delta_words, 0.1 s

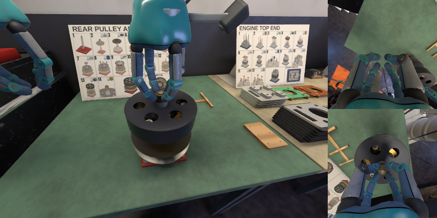R -6 100 180, 0 100 -1, -84 -1 -53, 16, tips 0 -14 124, 15 0 123, 0 15 124, -14 0 123. L -226 81 175, 1 100 0, -3 0 100, 18, tips 0 15 123, 15 0 123, 0 -16 124, -15 0 123. Base. Head -9 38. Camera 269, 0 62 79, 100 0 0

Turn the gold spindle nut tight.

R right 1 ccw 14 open 4t500498499i503500499m500503499r497500499 L right 0 close 1t500499500i500500501m500500500r500500500 B500500500
